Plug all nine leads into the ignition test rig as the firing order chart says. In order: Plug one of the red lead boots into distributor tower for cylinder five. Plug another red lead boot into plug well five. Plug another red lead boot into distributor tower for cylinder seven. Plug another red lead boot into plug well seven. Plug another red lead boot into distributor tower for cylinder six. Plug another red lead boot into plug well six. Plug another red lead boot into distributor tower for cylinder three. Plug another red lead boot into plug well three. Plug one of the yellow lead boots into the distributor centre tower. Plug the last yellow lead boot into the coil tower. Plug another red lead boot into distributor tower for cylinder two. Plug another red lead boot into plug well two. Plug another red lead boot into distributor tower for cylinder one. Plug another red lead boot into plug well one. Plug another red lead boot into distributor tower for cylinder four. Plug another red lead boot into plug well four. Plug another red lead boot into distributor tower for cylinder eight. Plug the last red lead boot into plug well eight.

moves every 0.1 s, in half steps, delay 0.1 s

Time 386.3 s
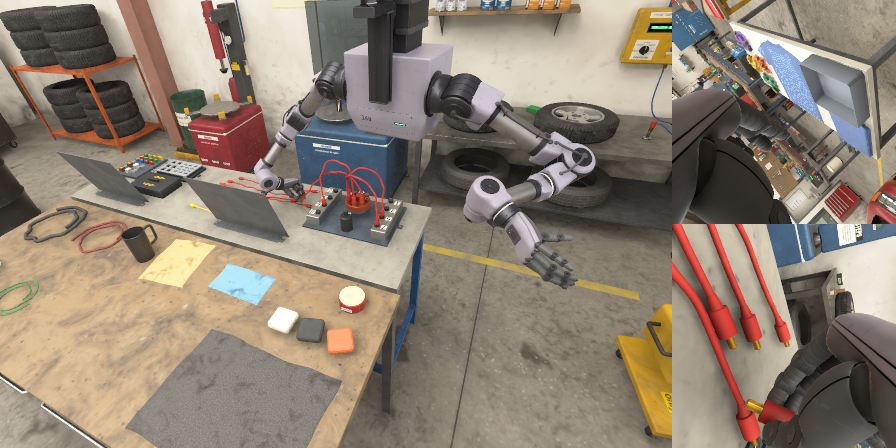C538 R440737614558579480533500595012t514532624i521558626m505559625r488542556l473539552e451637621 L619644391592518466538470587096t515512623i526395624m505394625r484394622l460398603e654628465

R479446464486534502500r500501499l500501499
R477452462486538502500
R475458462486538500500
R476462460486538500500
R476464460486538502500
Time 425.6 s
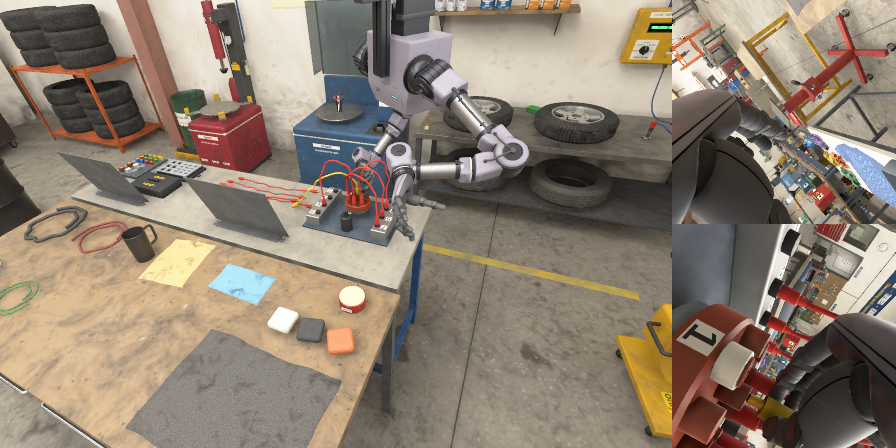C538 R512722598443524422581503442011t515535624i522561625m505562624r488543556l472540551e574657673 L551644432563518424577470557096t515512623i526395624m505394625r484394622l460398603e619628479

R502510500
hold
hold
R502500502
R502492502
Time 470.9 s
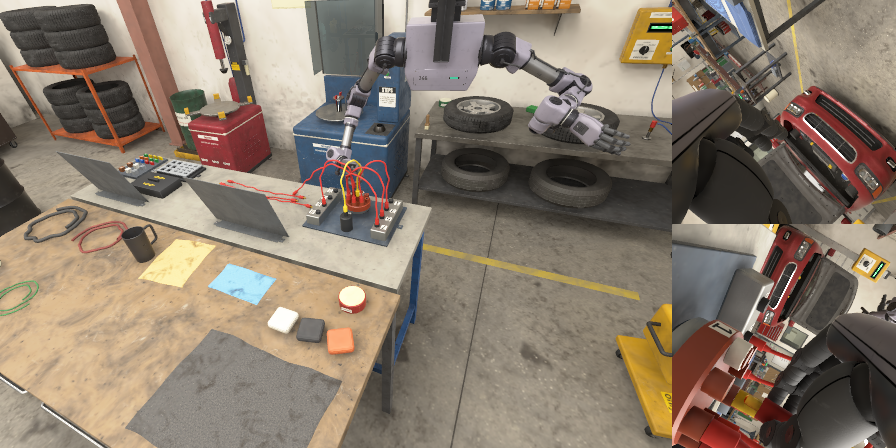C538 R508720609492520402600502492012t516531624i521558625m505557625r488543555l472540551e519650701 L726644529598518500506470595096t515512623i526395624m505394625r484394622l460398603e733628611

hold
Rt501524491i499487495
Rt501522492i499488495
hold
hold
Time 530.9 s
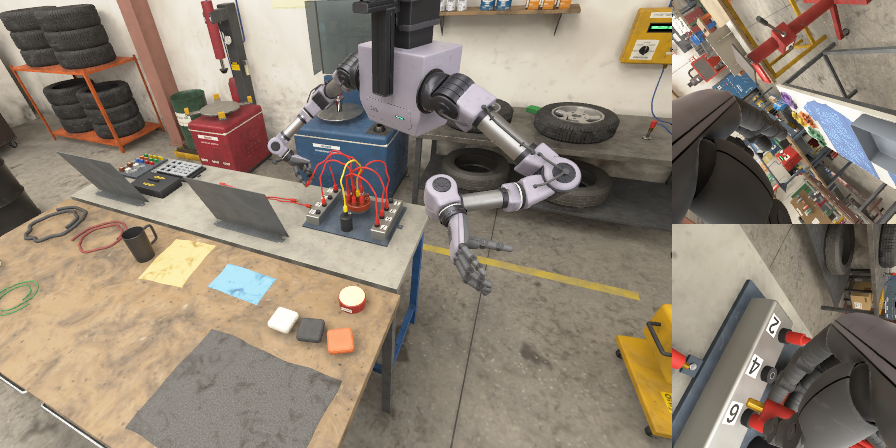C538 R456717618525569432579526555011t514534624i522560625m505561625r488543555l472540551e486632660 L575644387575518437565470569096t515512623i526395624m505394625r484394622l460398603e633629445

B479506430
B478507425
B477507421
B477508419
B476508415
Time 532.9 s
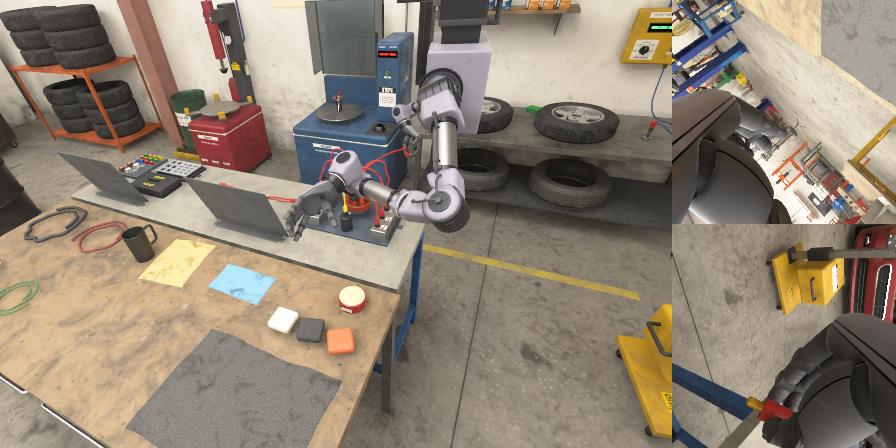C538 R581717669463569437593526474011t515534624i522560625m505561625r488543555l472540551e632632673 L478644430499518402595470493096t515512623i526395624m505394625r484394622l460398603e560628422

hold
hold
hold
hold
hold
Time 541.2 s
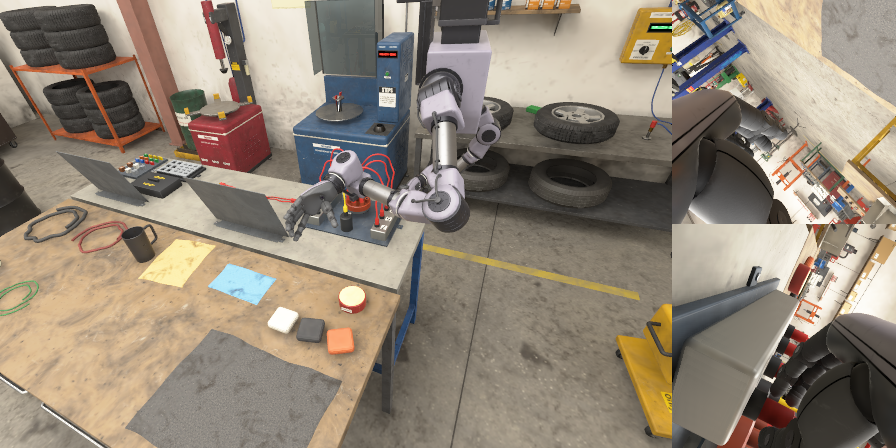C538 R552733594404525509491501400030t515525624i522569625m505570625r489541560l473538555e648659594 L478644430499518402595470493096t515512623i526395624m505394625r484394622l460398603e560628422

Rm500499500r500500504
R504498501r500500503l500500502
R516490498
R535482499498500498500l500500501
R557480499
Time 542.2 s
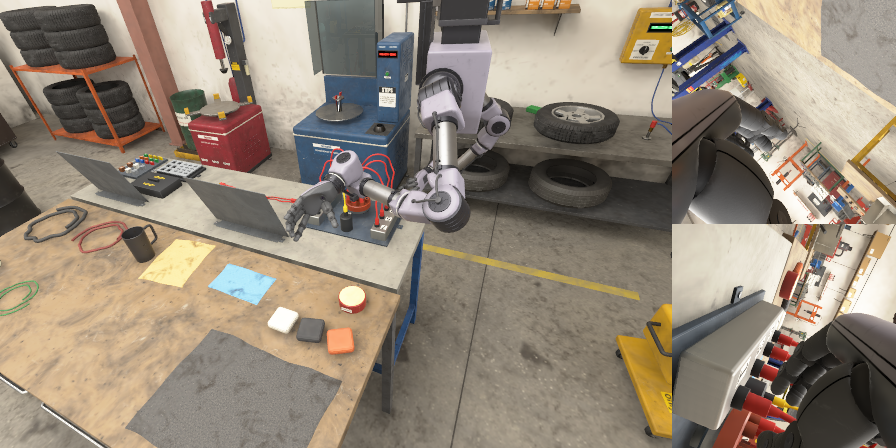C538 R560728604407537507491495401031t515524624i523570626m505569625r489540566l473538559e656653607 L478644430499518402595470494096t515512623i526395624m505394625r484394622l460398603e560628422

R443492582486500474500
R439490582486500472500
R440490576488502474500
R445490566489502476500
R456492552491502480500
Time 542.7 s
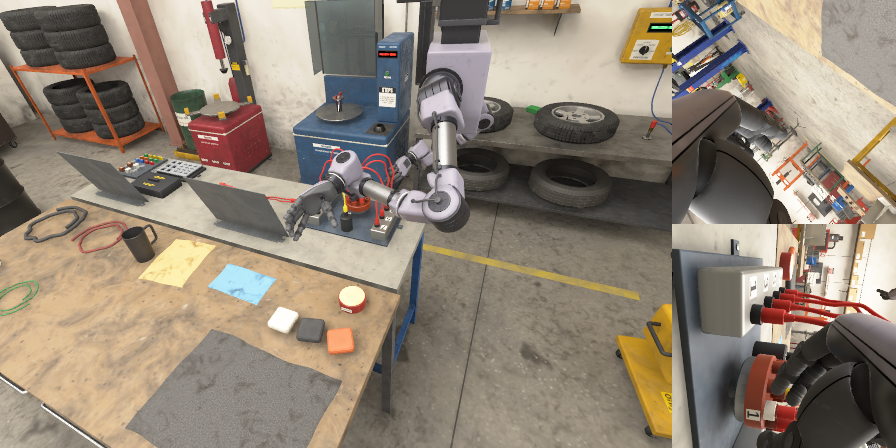C538 R546726625419558501488485402031t515524624i523570626m505569625r489540566l473538559e646657630 L478644430499518402595470493096t515512623i526395624m505394625r484394622l460398603e560628422

R466492537492502485500
R483498520
R495500505
hold
hold
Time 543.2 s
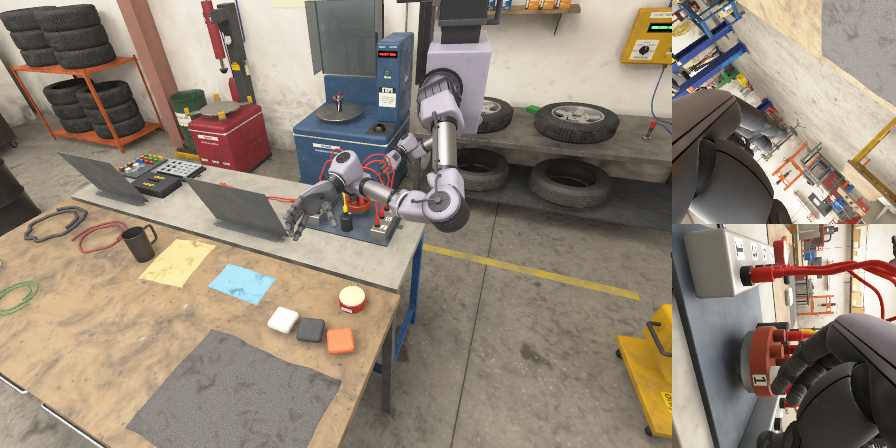C538 R540726632424565499486482403031t515524624i523570626m505569625r489540566l473538559e642658635 L478644430499518402595470493096t515512623i526395624m505394625r484394622l460398603e560628422

hold
hold
hold
R498500498
hold
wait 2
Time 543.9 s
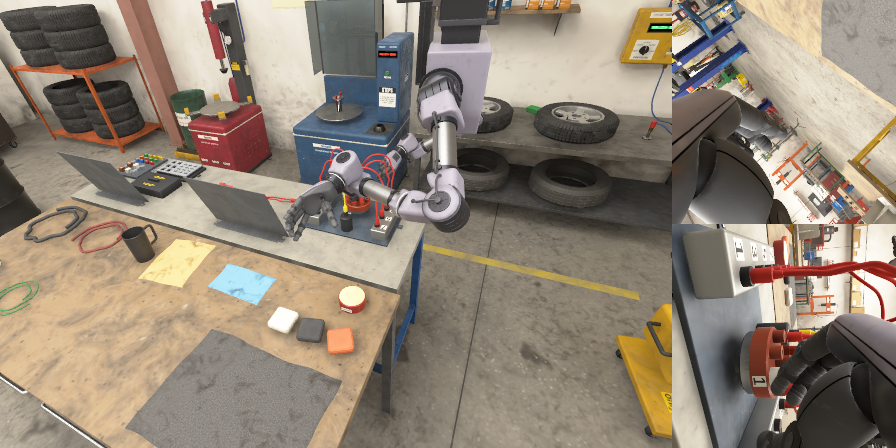C538 R540726631424565499486482403031t515524624i523570626m505569625r489540566l473538559e642658635 L478644430499518402595470493096t515512623i526395624m505394625r484394622l460398603e560628422

B501500500
B509500500
B522500501
B537501501
B549501501
B557501501
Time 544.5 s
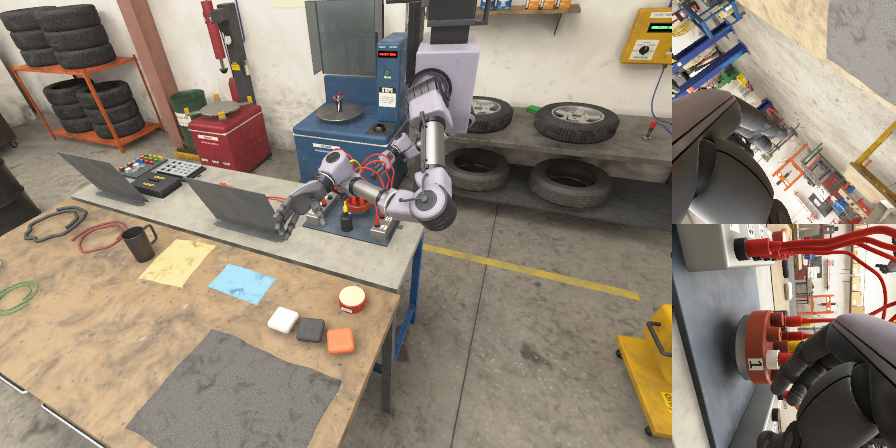C538 R527726634424565499486482403031t515524624i523570626m505569625r489540566l473538559e629658638 L466644433499518402595470494096t515512623i526395624m505394625r484394622l460398603e548628426

B562501501
R498500502 B562501502
B558502502
B550501501
B540501501
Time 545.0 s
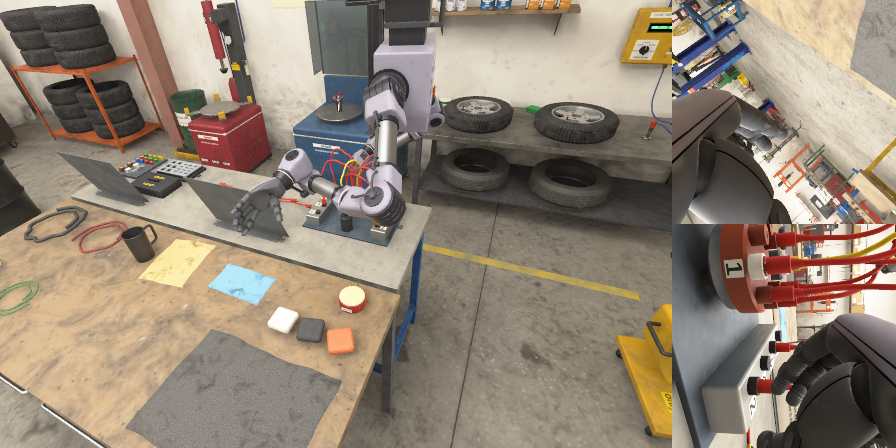C538 R497726642424565498487482403031t515524624i523570626m505569625r489540566l473538559e599658646 L436644440500518402595470494096t515512623i526395624m505394625r484394622l460398603e519628433

B526500501
hold
hold
hold
R484502502497502493500 B501500500
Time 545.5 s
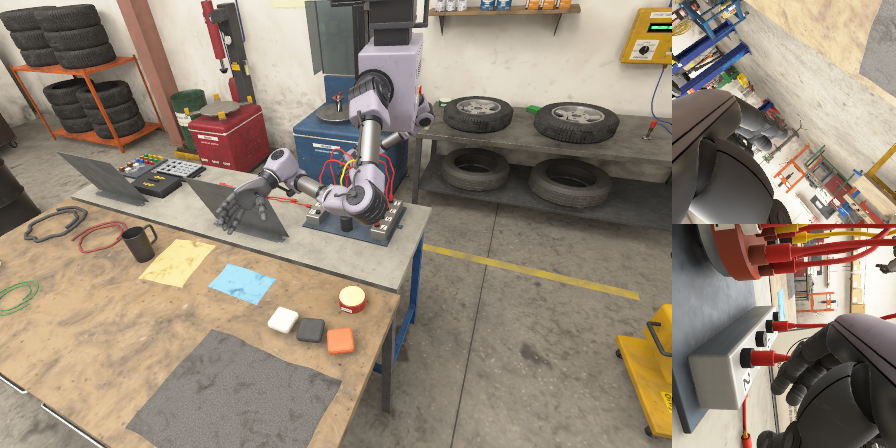C538 R491726643424565498487482403031t515524624i523570626m505569625r489540566l473538559e593658648 L431644441500518402595470494096t515512623i526395624m505394625r484394622l460398603e513628434

R461504504494504485500
R443506505489508476500
R439508501488510470500
R436512494489510466500
R433514490489510466500
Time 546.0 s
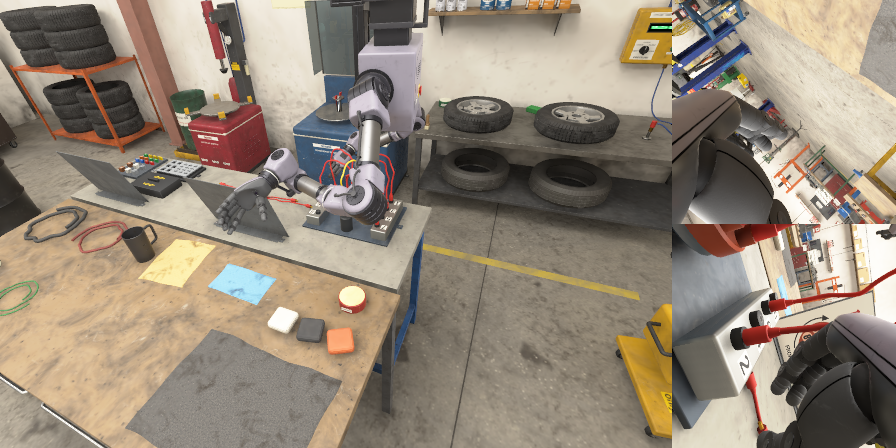C538 R478728644440580497476478406031t515524624i523570626m505569625r489540566l473538559e579664649 L430644441500518402595470494096t515512623i526395624m505394625r484394622l460398603e512628435

R434516480489510466500
R436516472489512466500
R438516466489512466500
R439516462489512464500
R439514460491512464500
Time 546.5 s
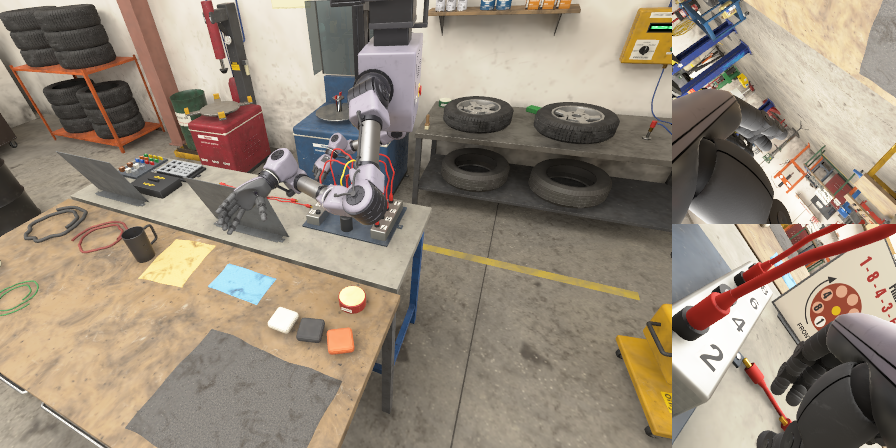C538 R462734636466594493460479411031t515524624i523570626m505569625r489540566l473538559e557671645 L430644441500518402595470494096t515512623i526395624m505394625r484394622l460398603e512628435

R442514459493512465500
R444512459493512465500
R442510459493512465500
R448508460495512467500
R455506463496512471500
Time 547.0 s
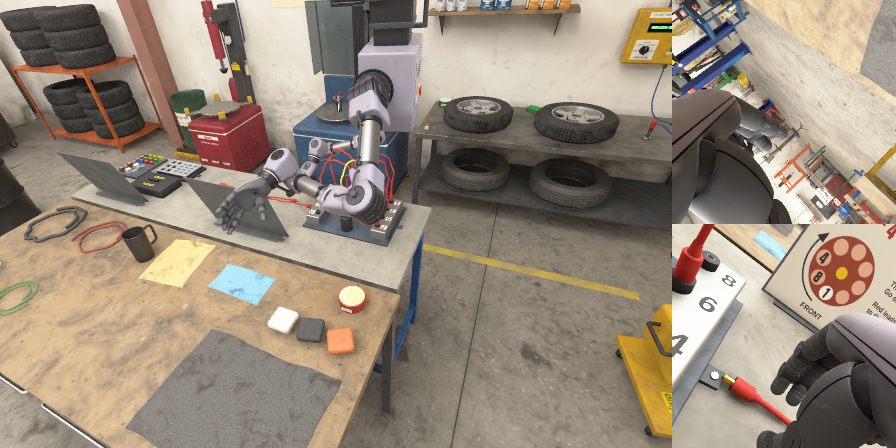C538 R448737626496599489445489417031t515524624i523570626m505569625r489540566l473538559e535672638 L430644441500518402595470494096t515512623i526395624m505394625r484394622l460398603e512628435

R466504471497510477500
R477504480498506486500
R489502490499502492500
hold
hold
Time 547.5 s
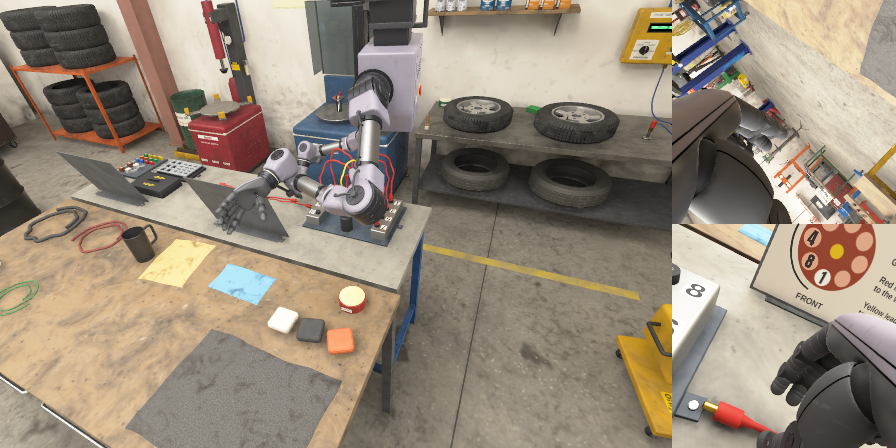C538 R443738621508599488440495420031t515524624i523570626m505569625r489540566l473538559e525670636 L430644441500518402595470494096t515512623i526395624m505394625r484394622l460398603e512628435

R500500500
R500502498
R510510487500494500500
R520522477500488500500
R525532469500486500500
R524540473500488500500
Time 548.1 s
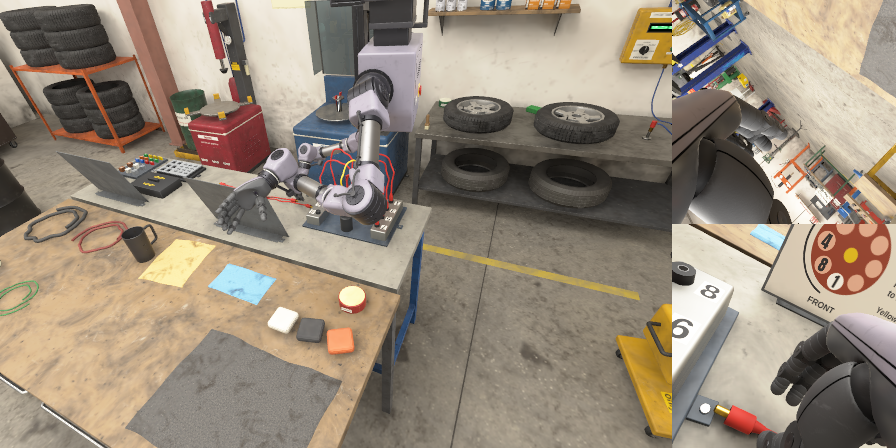C538 R446742617509599488445495416031t515524624i523570626m505569625r489540566l473538559e526671634 L430644441500518402595470494096t515512623i526395624m505394625r484394622l460398603e512628435

R515542484500492500500
R505540495
R500532500
R500524500
R500512500
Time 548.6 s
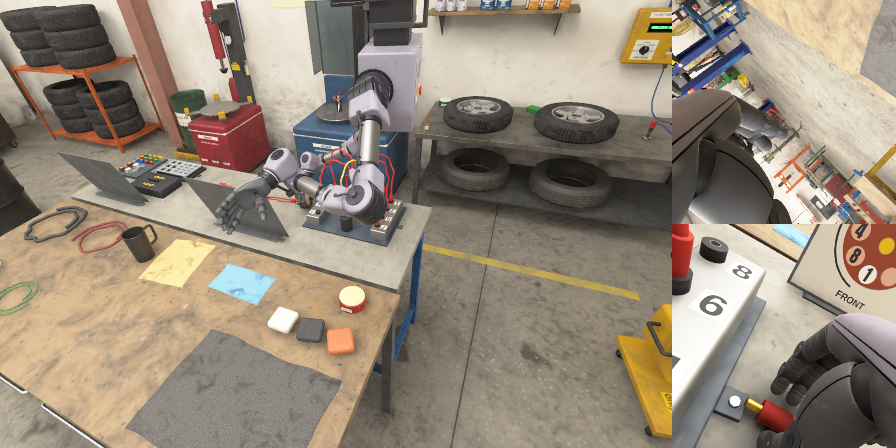C538 R448751615509599488448495415031t515524624i523570626m505569625r489540566l473538559e523670633 L430644441500518402595470494096t515512623i526395624m505394625r484394622l460398603e512628435

hold
hold
Rt499501500i500497499m500498500
Rt499504500i499494500m500495500
hold
Ri500495500m500495500
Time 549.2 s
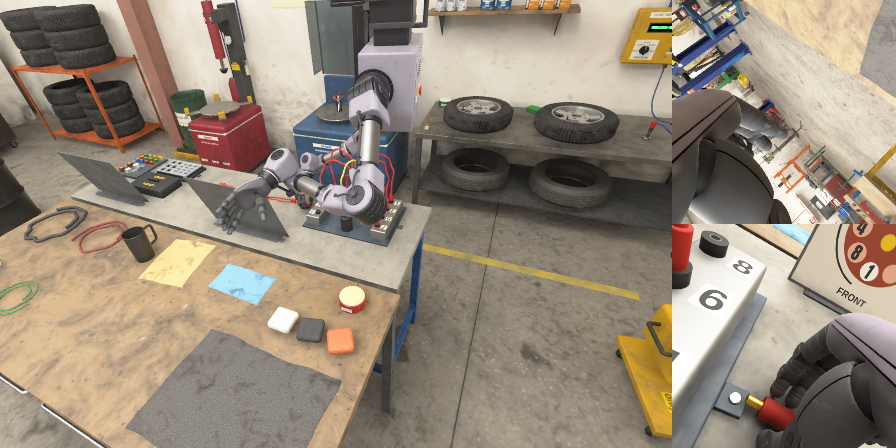C538 R448751615509599489448495415025t516525624i522565626m505565625r489540566l473538559e523670633 L430644441500518402595470494096t515512623i526395624m505394625r484394622l460398603e512628435

Rt499504500i499494500m500495500
R502504498t499504500i499494500m500495500
Rt499505500i499494500m500495500
Rt499505500i499493500m500495500
Rt500501500i500499499m500495500
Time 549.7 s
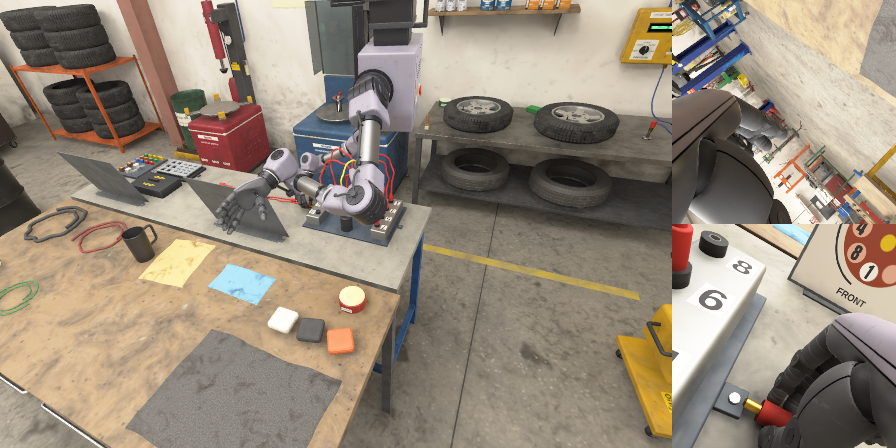C538 R448751615509599489448495415015t515528625i521558626m505558626r489540566l473538559e523670632 L430644441500518402595470494096t515512623i526395624m505394625r484394622l460398603e512628435

Rt501513497i499493497m500495498r500500499l500500499
Rt502525491i499488495m500491495r500500497l500500497
Rt503535485i499484493m500487492
Rt503533486i499484493r500500497l500500498
Rt504533486i499482492m500486492r500500497l500500498
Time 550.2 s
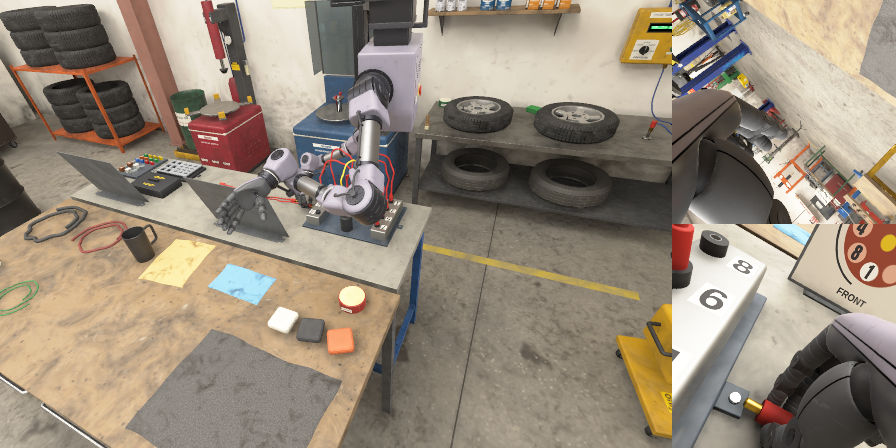C538 R448751615509599489448495415012t515530624i521557625m505557625r489540563l473538556e523670633 L430644441500518402595470494096t515512623i526395624m505394625r484394622l460398603e512628435

Rl500500498
Rr500500497l500500498
hold
R502500498r500501497l500501498
R500480498
R500458502
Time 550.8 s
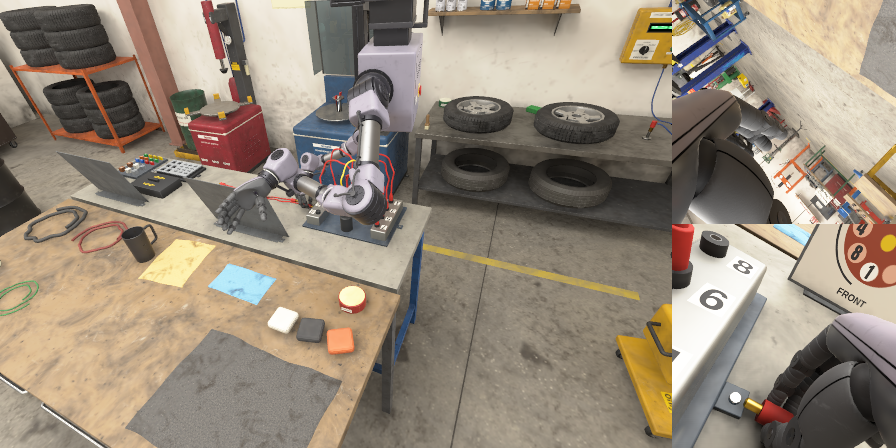C538 R448751615509599489448495415012t515530624i521557625m505557625r488541558l473538553e523670632 L430644441500518402595470494096t515512623i526395624m505394625r484394622l460398603e512628435

R507452521502494510500r500501499l500501498
R520458541507488521500
R534472554510484528500
R539484561510482530500
R541488565509482532500
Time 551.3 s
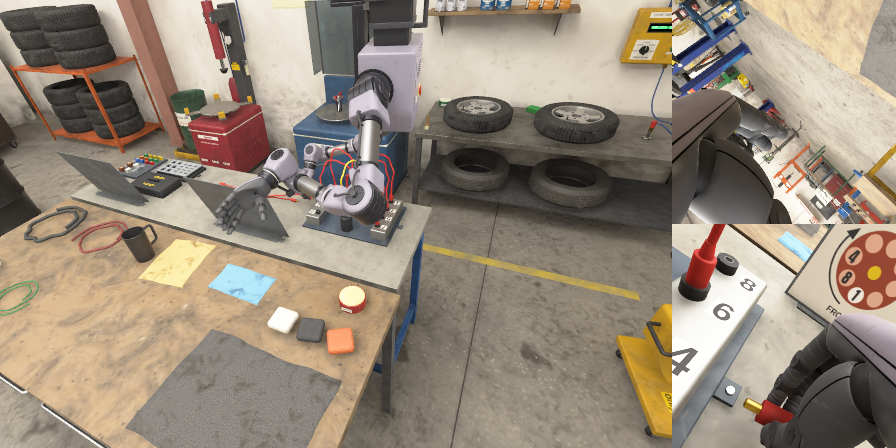C538 R452741623495600494457492410012t515530624i521557625m505557625r488542556l472539551e538672637 L430644441500518402595470494096t515512623i526395624m505394625r484394622l460398603e512628435

R545486566509480534500
R553482565509480534500
R557478563509480532500
R564470556507478531500
R568466543505476531500
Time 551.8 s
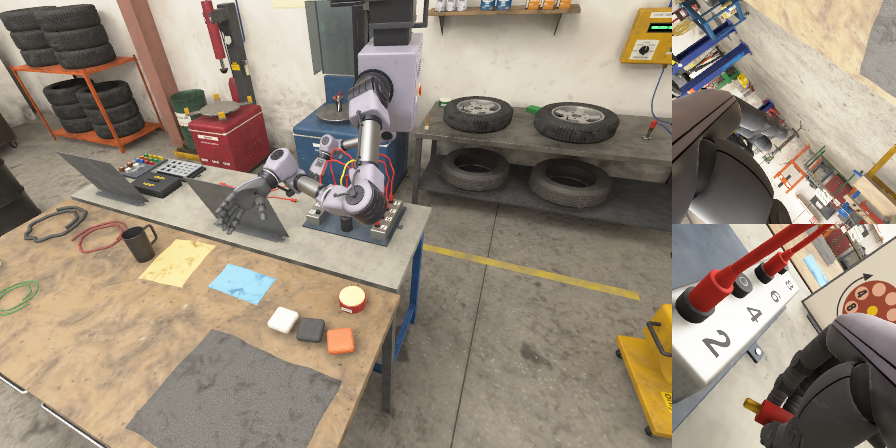C538 R464736640467594499476490403012t515530624i521557625m505557625r488542556l472539551e558669649 L430644441500518402595470494096t515512623i526395624m505394625r484394622l460398603e512628435

R577466524501476531500
R584470507499474530500
R584476491499474530500
R586480479499474530500
R586486467497474530500
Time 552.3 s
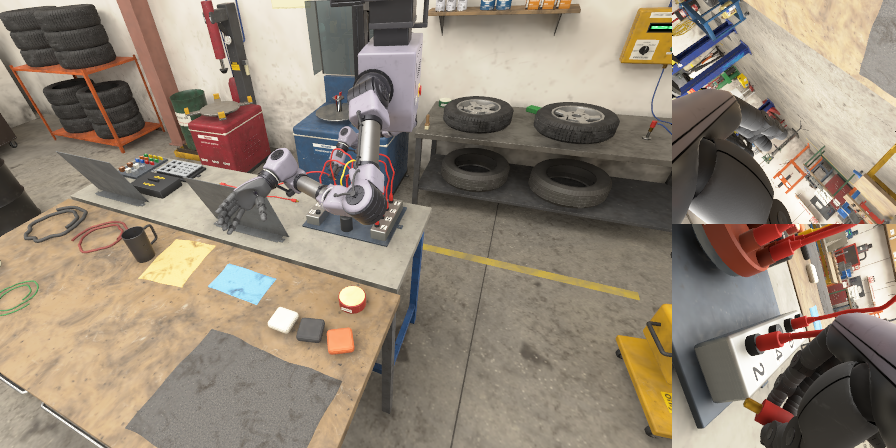C538 R484727643443582490502489401012t515530624i521557625m505557625r488542556l472539551e581660655 L430644441500518402595470494096t515512623i526395624m505394625r484394622l460398603e512628435

R585490460495474530500
R584492456493474531500
R581492458493474529500
R581492458493474529500
R581490460492474529500t505530488i499484493m500487493r500501499l500501500
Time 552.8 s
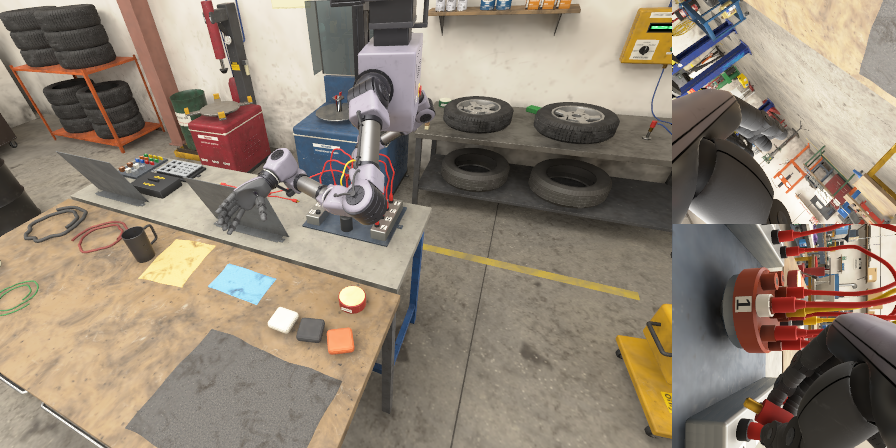C538 R505723632428564472528489405012t515530624i521557625m505557625r488542556l472539551e597653652 L430644441500518402595470494096t515512623i526395624m505394625r484394622l460398603e512628435

R581490462489474531500t504527490i499485494m500489494
R576488465490474529500t504528489i499484494m500488494
R576486467490474529500t504531487i499482493m500487493
R578484467488474528500t504533486i498481492m500486493
R575482471488474528500
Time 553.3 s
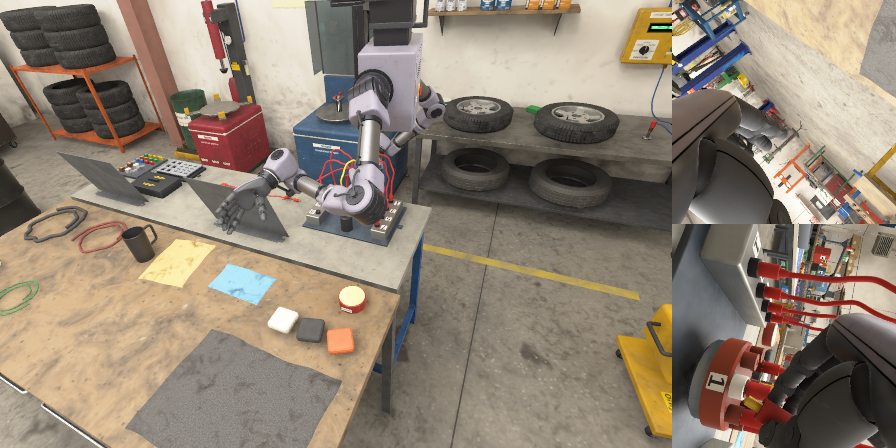C538 R526719621423540450551492415012t516530624i521557626m505556625r488543556l472540551e605648648 L430644441500518402595470494096t515512623i526395624m505394625r484394622l460398603e512628435

R569480470488474528500t503530488i499482493m500488494
R556482464486474526500t503533486i498481492m500487493
R536488453486476524500
R490502436491484517500
R446514427
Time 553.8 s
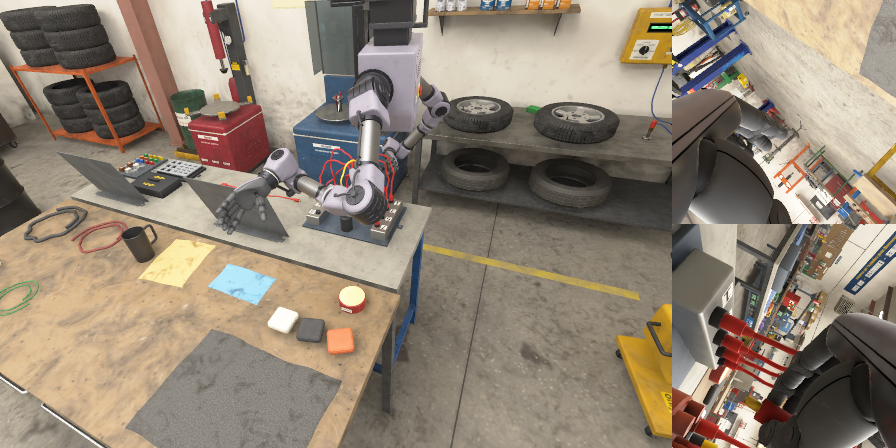C538 R540714610429516431570497428012t516530624i521557626m505556625r488543556l472540551e606649642 L430644441500518402595470494096t515512623i526395624m505394625r484394622l460398603e512628435

R425520424
R431520433
R447520447
R461518462 L500500500
R479512481
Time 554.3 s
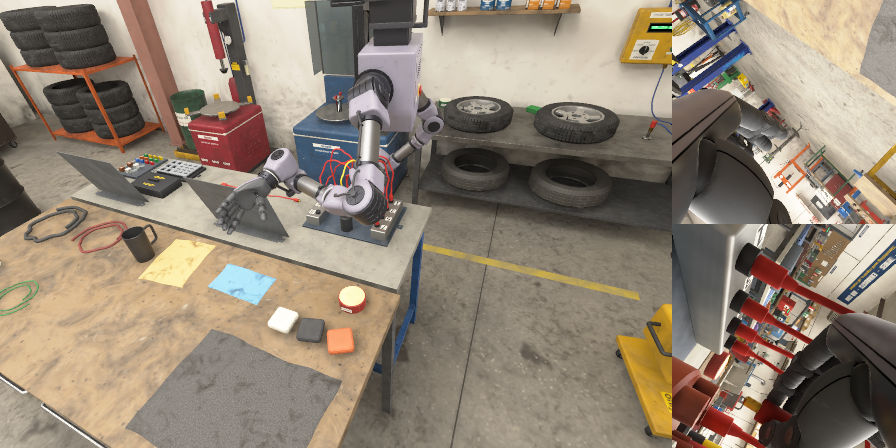C538 R524719593430514430571498429012t516530624i521557626m505556625r488543556l472540551e597660627 L430644441500518402595470494096t515512623i526395624m505394625r484394622l460398603e512628434

hold
hold
hold
hold
hold
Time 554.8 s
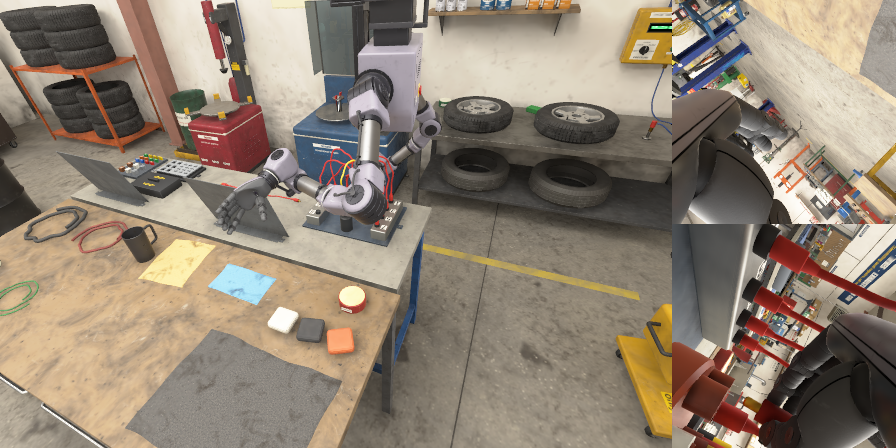C538 R523720592430514430571498429012t516530624i521557626m505556625r488543556l472540551e596661627 L430644441500518402595470494096t515512623i526395624m505394625r484394622l460398603e512628434

Rt502532486
hold
hold
R502504500512500504500
R506508501521500505500
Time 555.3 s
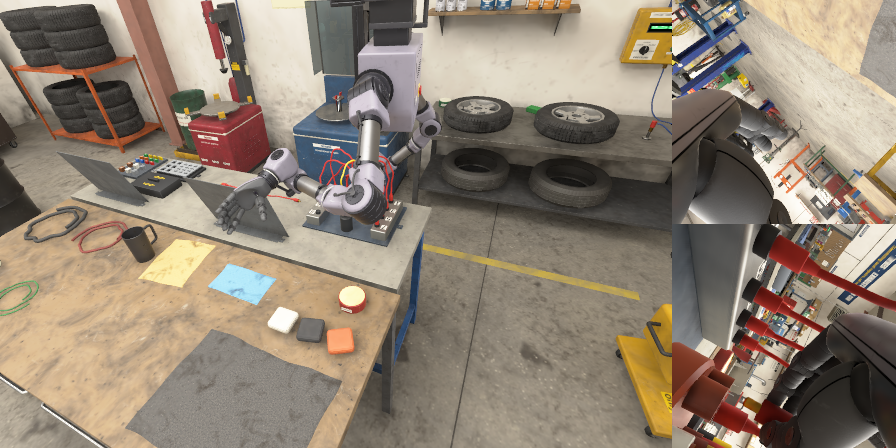C538 R523720592430515430571498429012t516530624i521557626m505556625r488543556l472540551e596661627 L430644441500518402595470494096t515512623i526395624m505394625r484394622l460398603e512628434

R506512503518500503500
R502514502
R498516500
R498516498
R500510500
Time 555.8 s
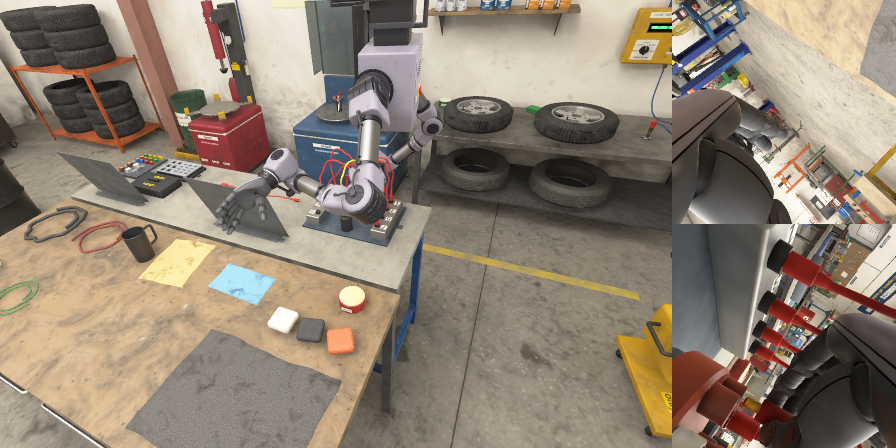C538 R524724592430520432571506429012t516530624i521557626m505556625r488543556l472540551e597660627 L430644441500518402595470494096t515512623i526395624m505394625r484394622l460398603e512628434

hold
hold
hold
hold
R500506502
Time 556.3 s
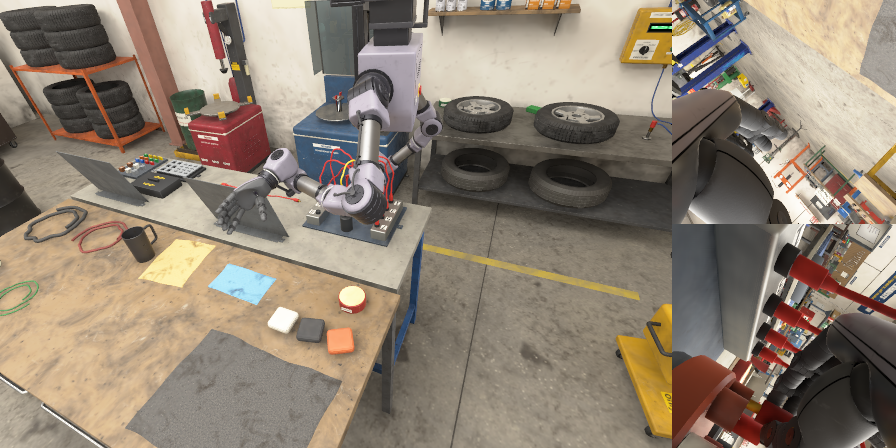C538 R523724592430520432571506429012t515530624i521557626m505556625r488543556l472540551e597660627 L430644441500518402595470494096t515512623i526395624m505394625r484394622l460398603e512628434

R498510502
R497512504
R497512504
R497512504
R497514506
